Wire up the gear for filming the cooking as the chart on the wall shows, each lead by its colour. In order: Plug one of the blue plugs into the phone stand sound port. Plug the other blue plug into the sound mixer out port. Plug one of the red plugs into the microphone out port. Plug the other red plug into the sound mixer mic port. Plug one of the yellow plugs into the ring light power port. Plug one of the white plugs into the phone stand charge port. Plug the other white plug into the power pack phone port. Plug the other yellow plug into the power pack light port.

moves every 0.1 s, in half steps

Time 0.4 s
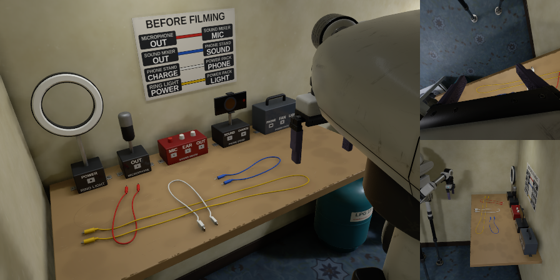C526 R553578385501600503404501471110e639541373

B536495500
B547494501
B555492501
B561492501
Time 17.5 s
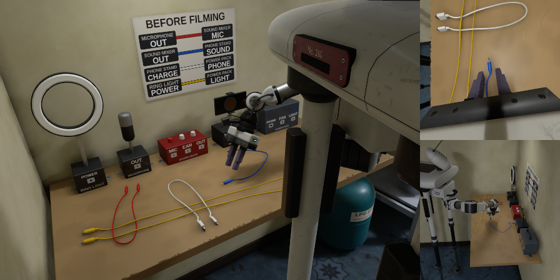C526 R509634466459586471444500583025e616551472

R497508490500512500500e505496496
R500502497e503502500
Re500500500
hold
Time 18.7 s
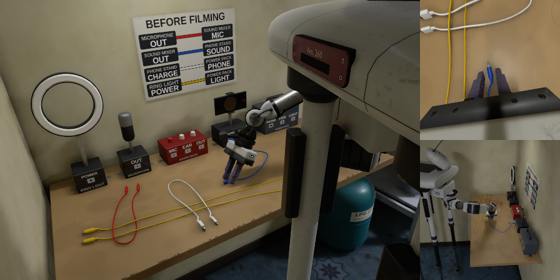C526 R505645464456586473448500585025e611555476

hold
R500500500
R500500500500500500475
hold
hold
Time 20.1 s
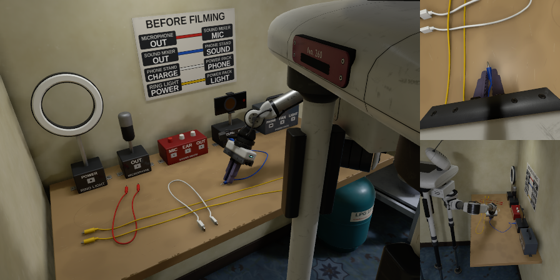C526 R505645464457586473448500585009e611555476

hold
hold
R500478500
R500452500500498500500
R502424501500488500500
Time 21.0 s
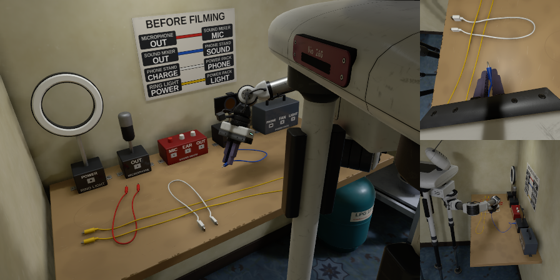C526 R506628465468586461422499563009e611557476

R502500507498420499500
R502500507500420500500
R504502508500420500500
R506504509500420500500
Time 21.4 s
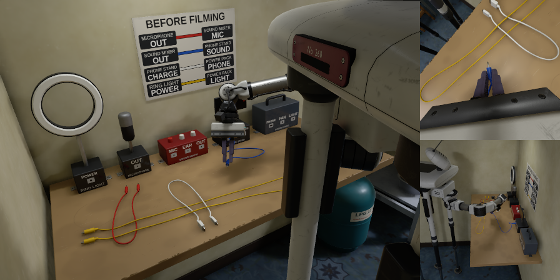C526 R506628466495586449400500509009e597564483

R504502508500420500500
R503502510502420501500
R504502511502420501500
R503502512500420500500e433490502
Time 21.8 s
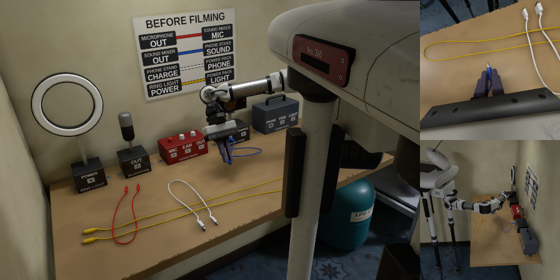C526 R507628468524586455412500452009e582566486

R500500513500420500500e432472496
R499500514502420501500e436448489
R499502517502420501500e447452487
R500502520500420500500
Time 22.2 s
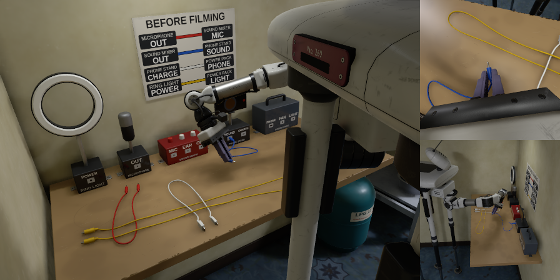C526 R507629472545586477454500411009e569558485

R499502522500420500500
R495500524502420501500
R493500525502420501500
R493502525500420500500
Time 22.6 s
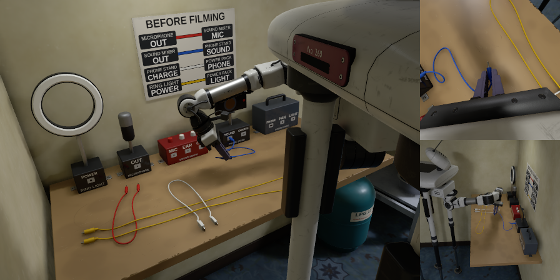C526 R507629477550586506512501401009e564556484

R492502527499420502500
R490502530499420502500
R490500533500422500500
R490502533500422500500
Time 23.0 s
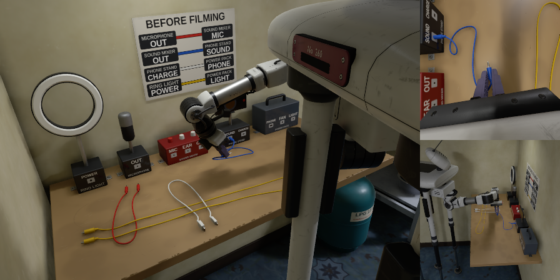C526 R505629482541586530560500420009e566554483

R489502532500420500500e546498502
R490502533500420500500e560502503
R489500532499420502500
R487500533499420502500
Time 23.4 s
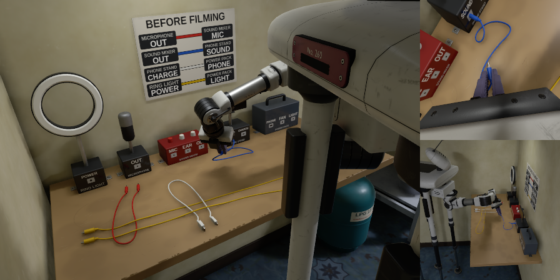C526 R503629490514586549596500473009e578553483

R487502533500420500500
R487502533500420500500
R485504536500424500500
R474514553499442502500
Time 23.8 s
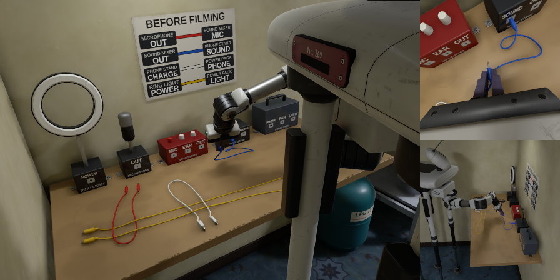C526 R500630496488586549597500524009e594553481

R464526571499462502500
R464528563500480500500
R474520543
R489510522
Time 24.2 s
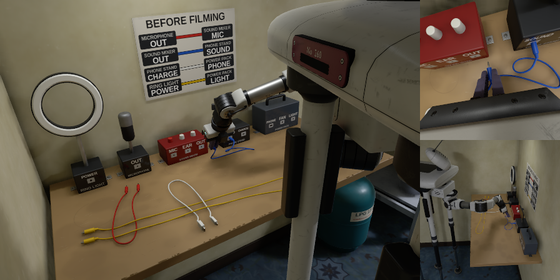C526 R493635510476586545588500547009e594559483

hold
hold
hold
hold
R482504494
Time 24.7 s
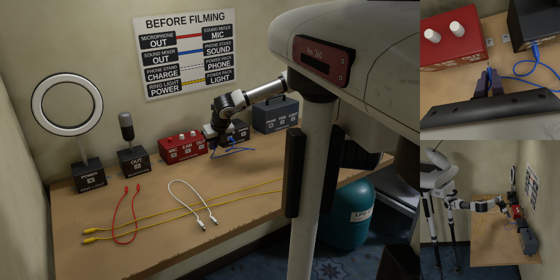C526 R493635511476586545588500547009e593559483

R464506491
R463508489
R473506492
R482504501
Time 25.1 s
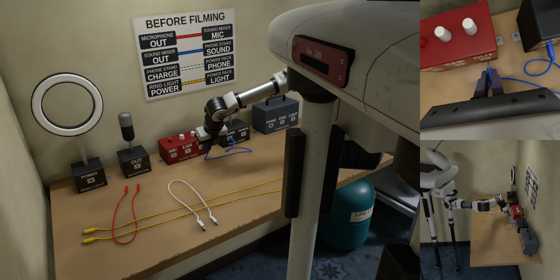C526 R486636509477586545588499547009e586560485

R487502510
R489500517
R492500517
R492500514
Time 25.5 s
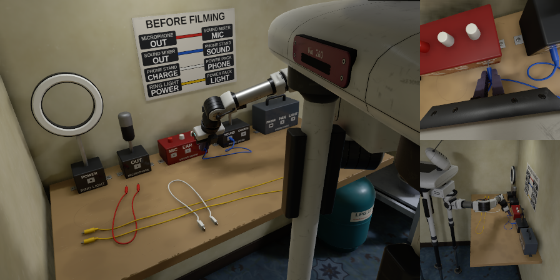C526 R485637511477586544588500547009e584561485

hold
R498500503
hold
hold
R494500508
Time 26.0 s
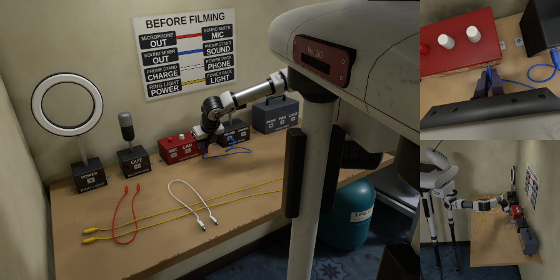C526 R484637512477586545588499547009e584561485

R492500514
R488500519
R485502523
R487502520
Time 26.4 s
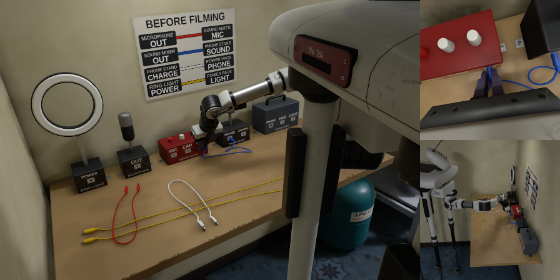C526 R483637513478587543588499547009e583561485

R489500517
hold
hold
R495500506
R498500499
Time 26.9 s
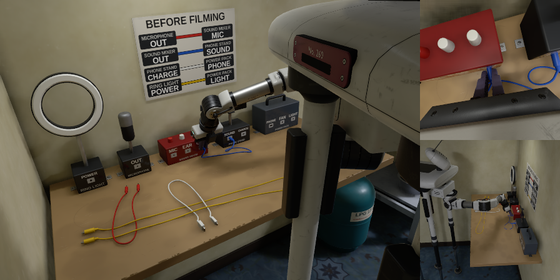C526 R483637513477587544588499547009e583561485

R500500497
hold
hold
R500500497499500502515
hold
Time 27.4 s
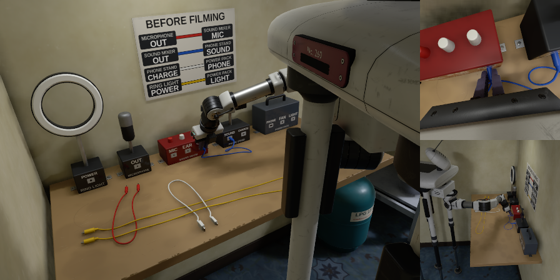C526 R483637513477586545588500547009e584561485

hold
hold
hold
hold
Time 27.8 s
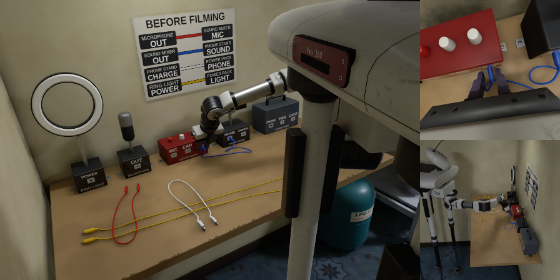C526 R483637513476586544588500547024e584561485

R504490495
R508472486
R507450470
R501434453501502498500
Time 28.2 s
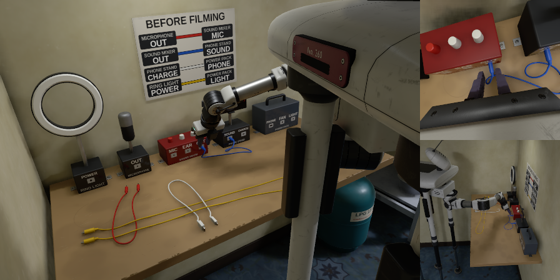C526 R485629508476586545588500547024e586558484

R479442439501506498500
R446470429500510500500
R422494428500512500500
R415502430500512500500
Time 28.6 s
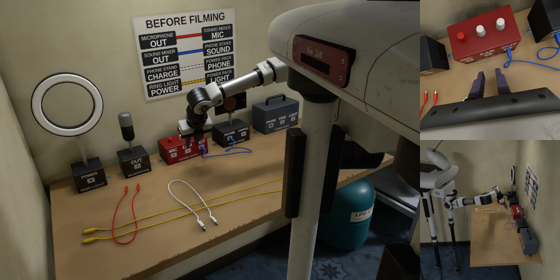C526 R472623494480586547592500540024e573552483

R416504429502512501500e389510491
R416504429502512501500e391514485
R416504429502512501500e388514475
R416504429500512500500
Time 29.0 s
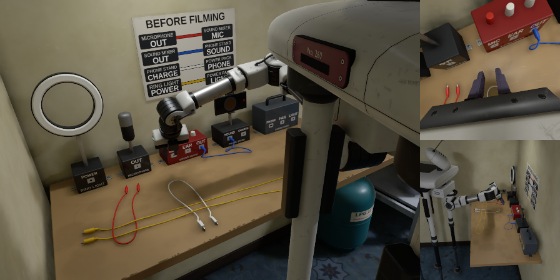C526 R454624479484586549595500532024e549554480

R416508429501512498500
R415512430503512500500
R420524434502508501500
R428540440502506501500
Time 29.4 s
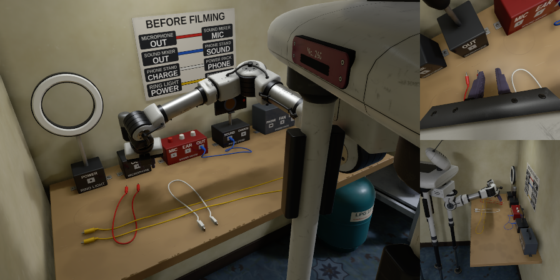C526 R438627467488585551597499525024e527559471

R442544451500504500500
R459538464
R477522480500502503500
R490510493
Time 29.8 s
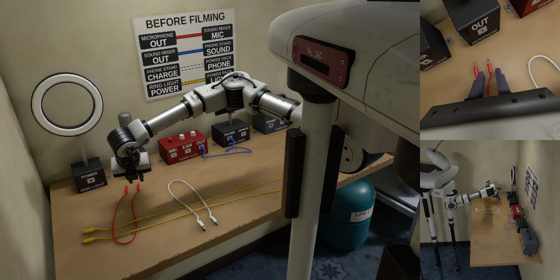C526 R429635459489585552598500522024e515564464

hold
hold
hold
R498510506
R497524513
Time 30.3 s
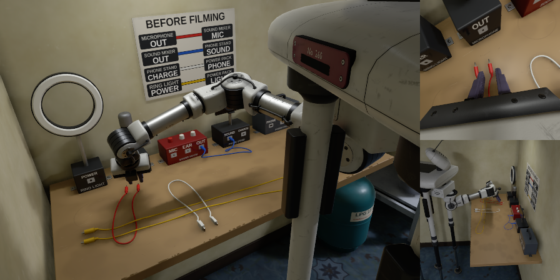C526 R428636459488585552598500522024e515565464

R497536518
R497540518
R497536513
R498526509
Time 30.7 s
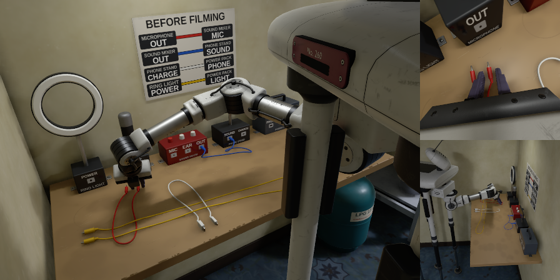C526 R428644463488585552598500522024e515569464

R499514504
R499504502
hold
R500498500501500498475
hold
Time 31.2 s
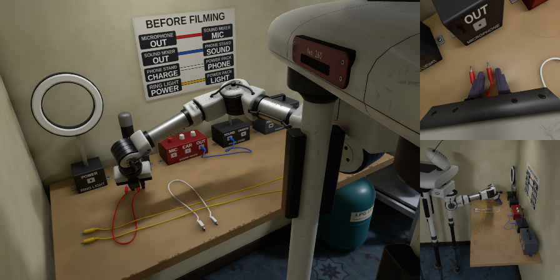C526 R427645463489585552598500522024e515570464

R500500500
hold
hold
hold
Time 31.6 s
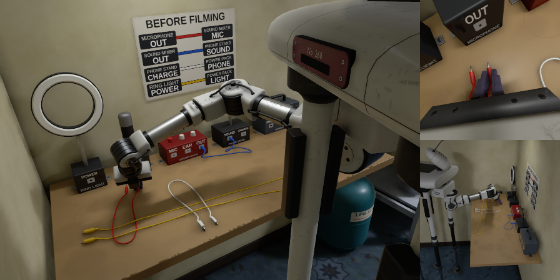C526 R427645463489585552598499522009e514570464

hold
hold
R500484500
R502462501499498502500
R506438509499494502500
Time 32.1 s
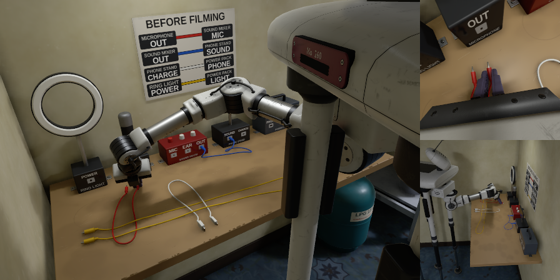C526 R427643463489585552598499522009e515568464

R514426518500488500500
R527444533500478500500
R536474545500470500500
R533500555498470499500
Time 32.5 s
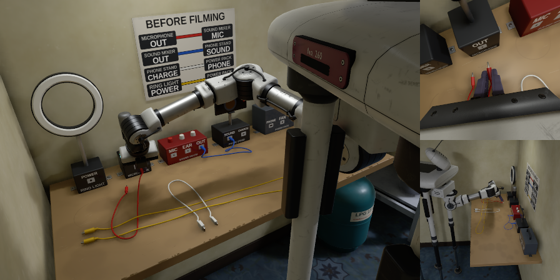C526 R432630468482585550594500534009e526560471

R520514556498476499500
R504522544500486500500
R494524528
R493516512
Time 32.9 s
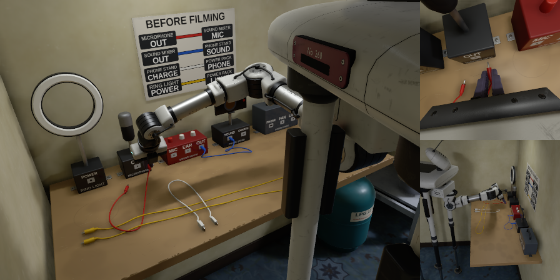C526 R435634479475585546588500547009e533562475

hold
hold
hold
R482504497498500499500
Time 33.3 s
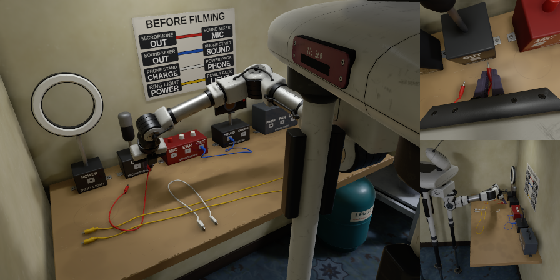C526 R435635479475585547588500547009e533562475

R466510495497500498500
R463512492495500496500
R472508494
R482502504
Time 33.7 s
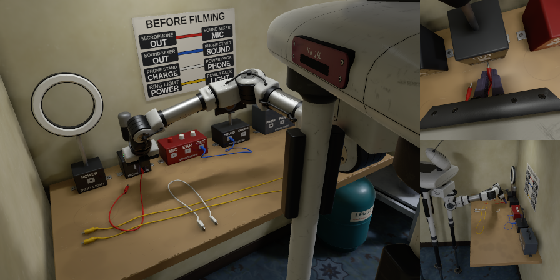C526 R428637478477587544588499547009e527565472

R487500513499500502500
R489500517
R491500516
hold
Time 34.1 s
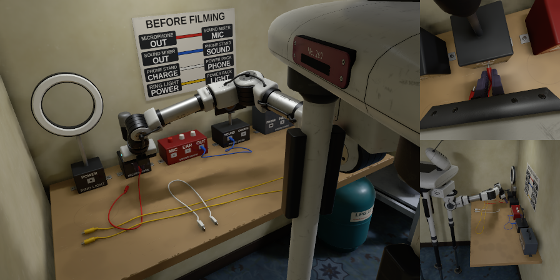C526 R426637481477587544588500547009e526566472

R497500508
R498500506
hold
hold
R494500511
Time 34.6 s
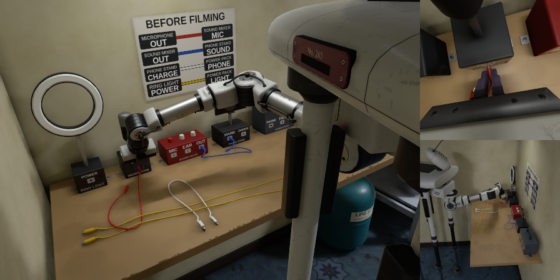C526 R426637481477587543588500547009e525566472

R492500517
R489500522
R487500527
hold
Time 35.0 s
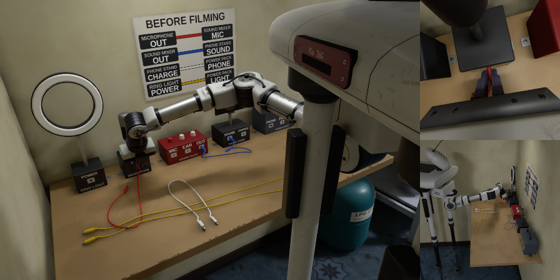C526 R425637483478588542588499547009e525567471

R491500518
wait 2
R496500509
R502500501
R503500500
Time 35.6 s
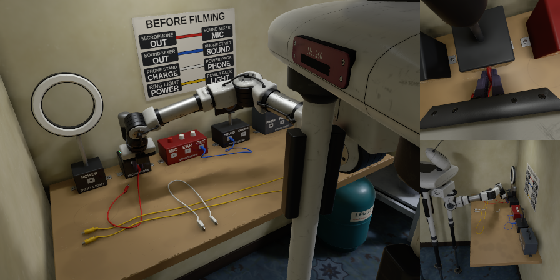C526 R425637483477587543588500547009e525567472

hold
hold
R501500498500502500516
hold
